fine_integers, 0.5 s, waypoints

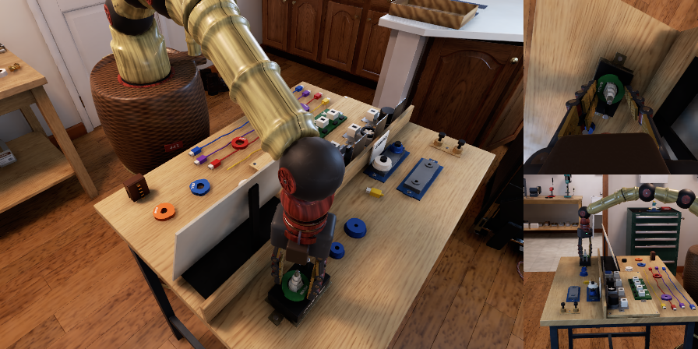R 848 47 62, -1 0 -100, -72 -69 1, 52. Base. Camera 1081 -153 612, -64 35 -68, 49 87 -1
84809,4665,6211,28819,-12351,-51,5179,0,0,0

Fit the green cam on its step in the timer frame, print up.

84699,4651,5034,28798,-12338,-97,4000,4,-5,-1
